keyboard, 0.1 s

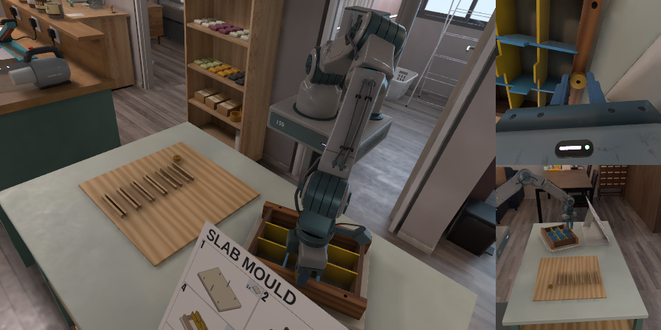R 166 562 396, 1 100 0, -10 0 -100, 26. Base. Camera 1454, 5 59 81, 100 -9 0

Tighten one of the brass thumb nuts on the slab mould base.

> e13 x6
